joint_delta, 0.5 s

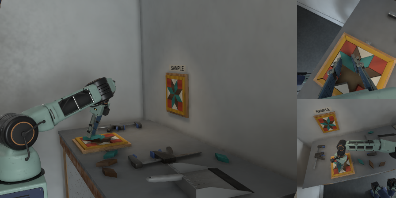R joints -20 74 74 56 -47 74 -66, 406 561 66, -27 31 -91, 71 70 3, 37. Torso joints 306. Base. Camera 17 -1041 472, 41 90 -14, 91 -42 -3

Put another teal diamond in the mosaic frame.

R504507497513502486504491
